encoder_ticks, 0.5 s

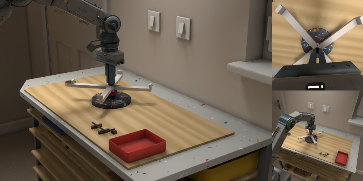R joints 12 44 6 75 -4 61 -18, 670 -86 99, 0 1 -100, -21 98 1, 8. Torso joints 484. Camera -107 -1462 599, 52 79 -33, 84 -55 -1
2181,2552,2113,2902,2004,2740,1846,8,484

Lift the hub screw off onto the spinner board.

2282,2570,2286,2900,1864,2753,1170,7,484
